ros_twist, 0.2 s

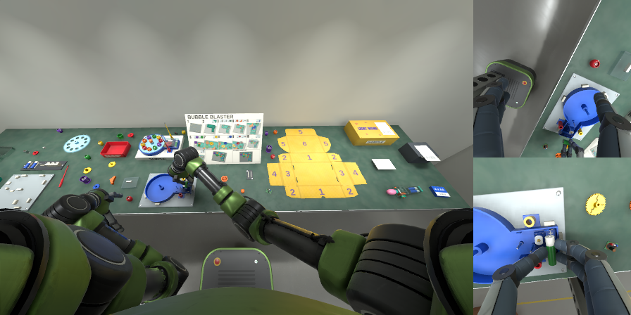R 473 262 822, -1 -5 -100, 1 -100 5, 9, tips 0 -15 145, 12 12 147, -12 12 147. L 298 481 913, 1 0 -100, 94 34 1, 126, tips 0 75 145, 12 -74 147, -12 -74 147. Base. Head 0 54. Camera 105 2 1565, 58 0 -81, 0 -100 0

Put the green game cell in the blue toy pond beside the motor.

right_twist: {linear: {x: -0.001, y: -0.002, z: -0.060}, angular: {x: 0.00, y: 0.00, z: 0.00}}
right_gripper: {position: 0.000}
right_thumb: {thumb_x: 0.000, thumb_y: 0.000, thumb_z: 0.000}
right_index: {index_x: 0.000, index_y: 0.000, index_z: 0.000}
right_middle: {middle_x: 0.000, middle_y: 0.000, middle_z: 0.000}
left_twist: {linear: {x: 0.000, y: 0.000, z: 0.000}, angular: {x: 0.00, y: 0.00, z: 0.00}}
left_gripper: {position: 0.126}
left_thumb: {thumb_x: 0.000, thumb_y: 0.000, thumb_z: 0.000}
left_index: {index_x: 0.000, index_y: 0.000, index_z: 0.000}
left_middle: {middle_x: 0.000, middle_y: 0.000, middle_z: 0.000}
cmd_vel: {linear: {x: 0.000, y: 0.000}, angular: {z: 0.00}}
head: {pan: 0.00, tilt: 0.00}
